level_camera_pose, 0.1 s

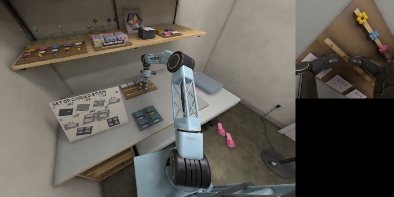R -15 692 896, -1 100 -6, -29 -6 -95, 14, tips 0 -20 158, 30 119 162, 0 17 160, -30 122 159. Base. Camera 1496, 0 72 69, 100 0 0
R496673474499600494471494405014t500500500i500500500m500500500r500500500 B500500500

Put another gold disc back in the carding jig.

R496673474499600494471494405011t500504500i500506494m500498501r500503498
